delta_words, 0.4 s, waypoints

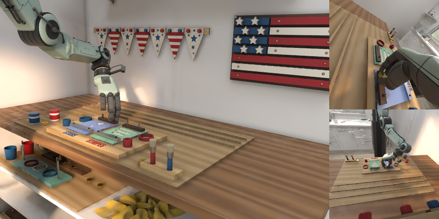R -201 316 1133, 2 100 -2, 37 -3 -93, 16, tips 20 37 148, 31 73 150, 7 71 149, -13 52 67. Base. Camera 380, 0 24 97, 100 -2 0

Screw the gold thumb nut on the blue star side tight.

R up 2 away 1 cw 9 open 2t500499500i500502500m500501500r500500500 B500500500
